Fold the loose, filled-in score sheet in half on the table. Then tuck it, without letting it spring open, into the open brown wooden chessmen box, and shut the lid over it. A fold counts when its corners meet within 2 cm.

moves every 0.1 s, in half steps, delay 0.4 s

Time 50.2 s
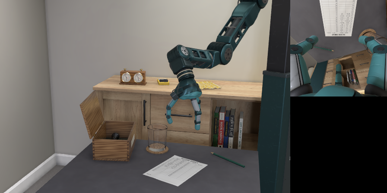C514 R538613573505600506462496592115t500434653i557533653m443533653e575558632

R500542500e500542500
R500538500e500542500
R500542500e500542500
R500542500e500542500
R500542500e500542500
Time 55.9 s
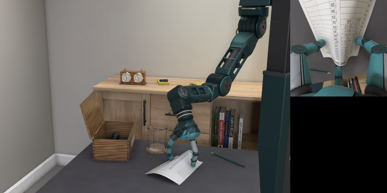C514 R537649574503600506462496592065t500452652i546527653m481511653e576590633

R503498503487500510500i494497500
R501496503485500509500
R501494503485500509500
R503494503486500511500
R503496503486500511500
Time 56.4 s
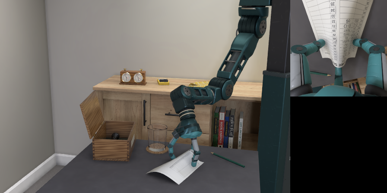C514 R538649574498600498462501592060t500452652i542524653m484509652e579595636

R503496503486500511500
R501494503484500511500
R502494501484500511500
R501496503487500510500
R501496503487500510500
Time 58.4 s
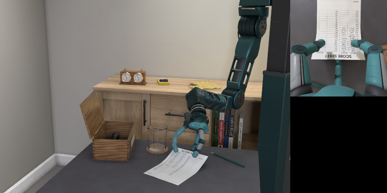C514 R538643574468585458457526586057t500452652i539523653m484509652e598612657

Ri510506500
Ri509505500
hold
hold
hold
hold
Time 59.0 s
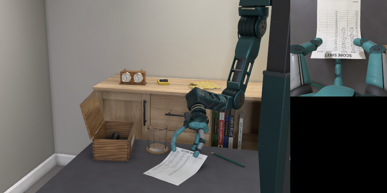C514 R538643574468585458457526586066t500443652i547527653m488507652e598612657

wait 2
R502500501500496504500
R502500501500490509500
R504500500499486513500
R502500501500484515500
R502502501500484515500
R502500501501484513500
R504500500501484513500
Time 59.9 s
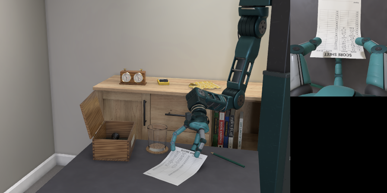C514 R539643574467584457453525585068t500442652i549528653m489506652e598612657

R503500499502484516500
R502500501502484516500
R504500502500484515500
R504500502499486513500
R502500501500490509500
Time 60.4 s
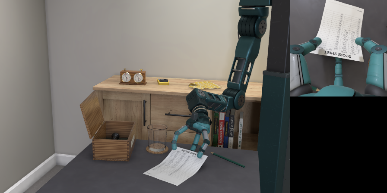C514 R539643574463579452439518577068t500442652i549528653m489506652e599612658

R500500500502494505500
hold
hold
hold
Rt500511500i487493500m504498500
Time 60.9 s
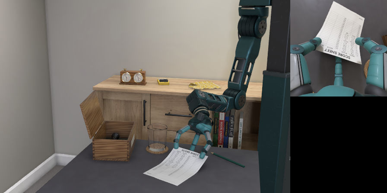C514 R540643574459574447427509568068t500442652i549528653m489506652e600613659

Ri494497503
Rt500509500i493496502
Ri493496502
Ri490494500
Ri490494500
Ri490494500
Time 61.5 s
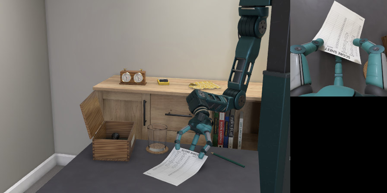C514 R540643574459575447427508568054t500452652i542524654m492505652e600613659

Ri490494499
Ri490494499
Ri490494498
Ri490494498
Ri491495498
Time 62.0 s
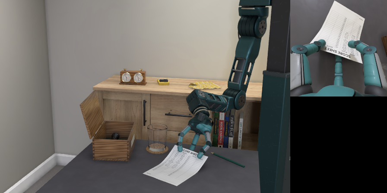C514 R540643574459575447427508568042t500453652i529517655m493504652e600613659

R500496500i491495498
R499484497502500496500i491495497
R495468496504502495500i491495497
R494454493508502492500i491495497
R493446490509502491500
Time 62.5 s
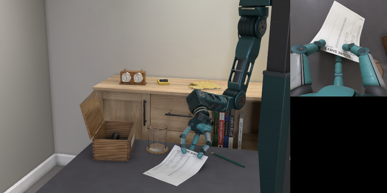C514 R540643574459575447427508568031t500454652i515509653m493504652e600613659

R493442490509504489500
R494442489512504488500
R495444487515504487500
R493448486515506485500
R494454484516508483500
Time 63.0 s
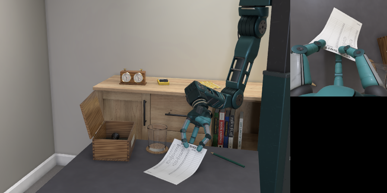C514 R539633573463580452428509569026t500454652i506504651m491505653e593609653

R496456485518508484500
R496458485518506484500
R496460485518506484500
R498462486518508484500
R498462486518508484500
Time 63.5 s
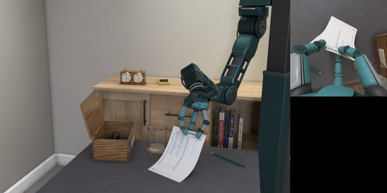C514 R537619570472590465434508574026t500454652i506504651m491505653e583600641

R499462488516508483500
R500462489516510483500
R504466491516510483500
R509468491515510485500
R513472495515512485500
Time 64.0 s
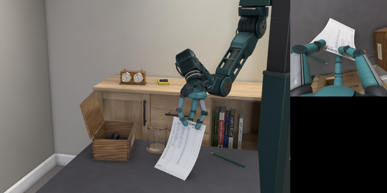C514 R537609566485597483440505580026t500454652i506503651m491505653e574586630

R518476499514514484500
R523480503514516484500
R523484503511516485500
R520488504509512489500
R515490505506508492500
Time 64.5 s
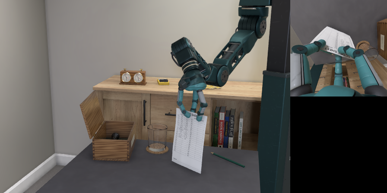C514 R539601565499600498449501586026t500454652i506503651m491505653e570575622

hold
R502498501501502498500
hold
hold
hold
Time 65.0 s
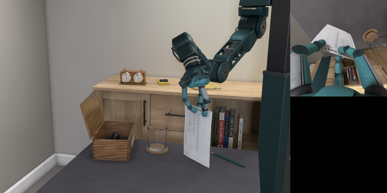C514 R545597566510599506458499591026t500454652i506503651m491505653e570573621

R501500498502500501500
hold
hold
hold
R498502499
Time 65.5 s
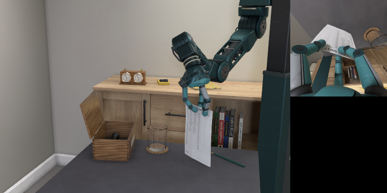C514 R545597566510599506459499591026t500454652i506503651m491505653e570573621

R491514496502500496500
R483526490505500494500
R471528481
R463524475497500501500
R465520476492500508500
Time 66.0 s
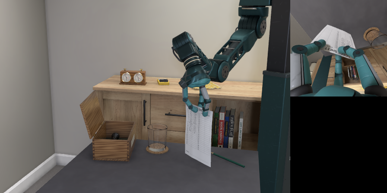C514 R545598565510599507459498591026t500454652i506503651m491505653e570572620

R471520481492500514500
R482514487492500514500
hold
hold
R500500500
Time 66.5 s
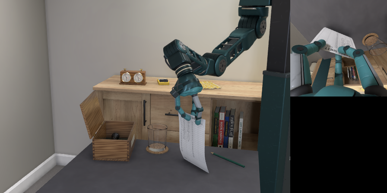C514 R536604560510599507459498591026t500454652i506503651m491505653e567566619

R498506499496500505500
R495510496493500510500
R495512496491500516500
R496510498488500517500
R499512502488500517500
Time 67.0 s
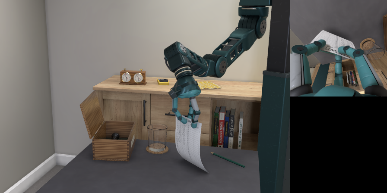C514 R535606559505600504459499591026t500454652i506503651m491505653e567567619

R499510502488500517500
R502510501488500517500
R504510502489500515500
R504512502491500516500
R502512501490500517500
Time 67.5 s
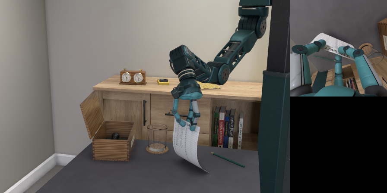C514 R533609558491599494459502591026t500454652i506503651m491505653e573579623

R504512502488500517500
R504510502488500517500
R503510503488500517500
R503512503488500517500
R505514504488500517500
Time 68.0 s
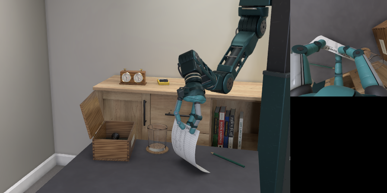C514 R533612558478596485459504591026t500454652i506503651m491505653e578587627

R505512502490500517500
R505512502490500517500
R505512502488500517500
R505514504488500517500
R505514504488500517500
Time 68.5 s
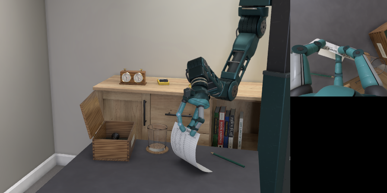C514 R534614559463590475458508590026t500454652i506503651m491505653e585596633

R506512505488500517500
R506512505489500515500
R505512502492500514500
R504510502492500512500
hold
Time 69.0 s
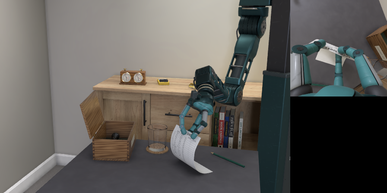C514 R535618559449579465456511589026t500454652i506503651m491505653e594605642

hold
hold
hold
R502502501498500505500
R504506502492500512500
